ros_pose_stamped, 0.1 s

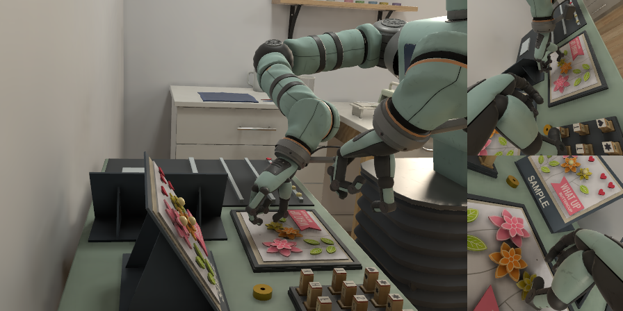R 461 151 821, 6 3 -100, 86 50 7, 15, tips 14 20 90, 14 59 91, 6 37 62. L 398 360 935, 0 0 -100, -47 88 0, 25, tips 13 -13 91, 13 -65 92, 6 -36 63. Base. Camera 658 920 1152, -17 -95 -26, -99 16 5
right_pose: {position: {x: 0.4607, y: 0.1507, z: 0.8213}, orientation: {x: 0.499, y: 0.866, z: 0.027, w: 0.019}}
right_gripper: {position: 0.0151}
right_thumb: {thumb_x: 0.0141, thumb_y: 0.0200, thumb_z: 0.0904}
right_index: {index_x: 0.0144, index_y: 0.0590, index_z: 0.0910}
right_middle: {middle_x: 0.0055, middle_y: 0.0365, middle_z: 0.0619}
left_pose: {position: {x: 0.3977, y: 0.3601, z: 0.9347}, orientation: {x: -0.245, y: 0.970, z: -0.001, w: 0.001}}
left_gripper: {position: 0.0255}
left_thumb: {thumb_x: 0.0130, thumb_y: -0.0127, thumb_z: 0.0909}
left_index: {index_x: 0.0133, index_y: -0.0654, index_z: 0.0916}
left_middle: {middle_x: 0.0056, middle_y: -0.0361, middle_z: 0.0625}
base: {forward: 0.0000, left: 0.0000, turn_left: 0.000}

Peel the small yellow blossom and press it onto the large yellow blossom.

right_pose: {position: {x: 0.4614, y: 0.1502, z: 0.8187}, orientation: {x: 0.499, y: 0.866, z: 0.027, w: 0.019}}
right_gripper: {position: 0.0155}
right_thumb: {thumb_x: 0.0142, thumb_y: 0.0197, thumb_z: 0.0905}
right_index: {index_x: 0.0144, index_y: 0.0592, index_z: 0.0911}
right_middle: {middle_x: 0.0055, middle_y: 0.0366, middle_z: 0.0621}
left_pose: {position: {x: 0.3978, y: 0.3601, z: 0.9346}, orientation: {x: -0.245, y: 0.970, z: 0.000, w: 0.001}}
left_gripper: {position: 0.0256}
left_thumb: {thumb_x: 0.0129, thumb_y: -0.0127, thumb_z: 0.0909}
left_index: {index_x: 0.0133, index_y: -0.0654, index_z: 0.0915}
left_middle: {middle_x: 0.0056, middle_y: -0.0361, middle_z: 0.0626}
base: {forward: -0.0001, left: -0.0001, turn_left: 0.000}
